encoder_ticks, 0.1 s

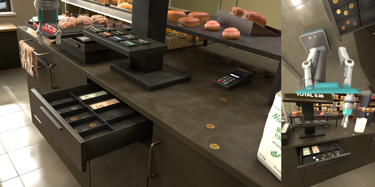R joints 40 55 49 2 -86 -29, 509 -380 1268, 7 -1 -100, -20 -98 -1, 39. Torso joints 963. Camera -363 -195 1499, 78 -47 -42, -49 -87 6
2508,55,49,2076,1064,1715,39,963

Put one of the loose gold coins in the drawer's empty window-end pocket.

2569,49,42,2081,1087,1734,39,963
